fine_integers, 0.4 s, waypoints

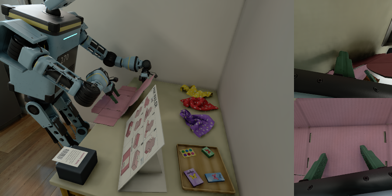R 382 30 33, 53 6 -85, 6 -100 -3, 79. L 553 180 33, -6 -66 -75, -12 -74 66, 0. Base. Camera 604 -974 652, -1 86 -51, 100 5 7
38151,3048,3312,-29784,-718,-8480,7907,55343,18008,3332,24118,-1722,-228,0,0,0,0

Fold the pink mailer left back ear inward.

40080,-3321,2346,-31057,3041,-4936,6777,54993,16274,1976,23387,-1615,-391,0,-30,-27,1
